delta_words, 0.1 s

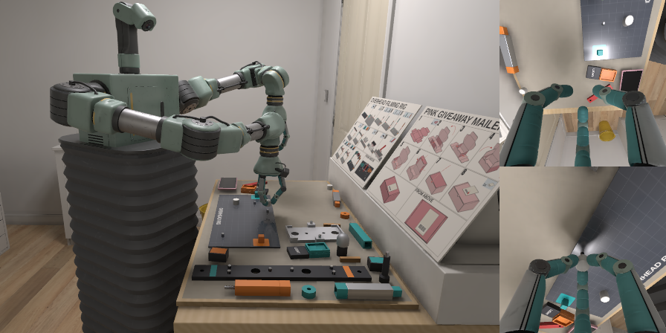R 64 392 1073, 0 100 0, -100 0 0, 16, tips 0 -16 146, 14 7 146, -14 8 146. L 90 253 1271, -1 100 0, -90 0 -44, 36, tips 0 26 146, 22 -13 146, -23 -13 146. Base. Camera 455, 0 25 97, 100 -1 0

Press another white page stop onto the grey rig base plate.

R down 2 close 15t500511495i485492492m514492492 L right 0 close 1t500500500i500500500m500500500 B500500500
